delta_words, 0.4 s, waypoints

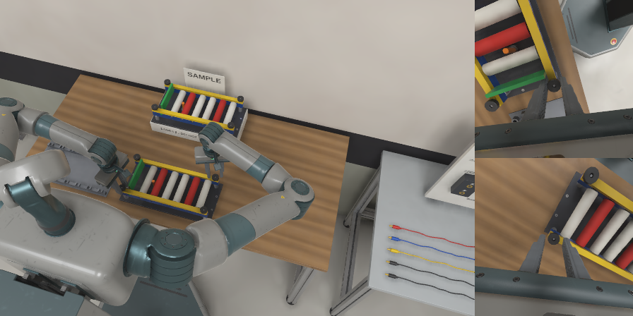R -69 1316 725, 0 100 0, -100 0 -8, 36. L -425 1343 678, 0 100 0, -45 0 -89, 27. Base. Camera 2235, 1 86 52, 100 -1 0

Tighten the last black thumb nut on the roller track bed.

R right 0 L right 0 ccw 2 close 27 B500500500
